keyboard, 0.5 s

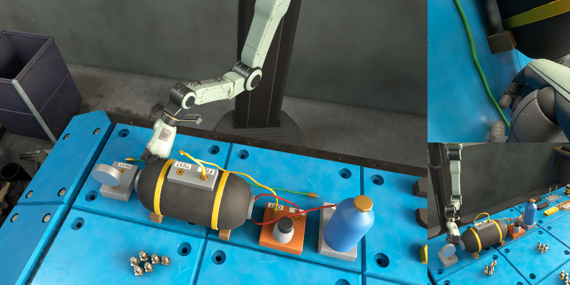R -252 987 672, -56 83 2, -11 -4 -99, 11, tips 22 35 128, 23 78 130, 8 52 89, -14 48 80. Base. Camera 1790, -2 80 60, 100 3 0

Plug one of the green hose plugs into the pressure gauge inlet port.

> d7 r10 w30 z2
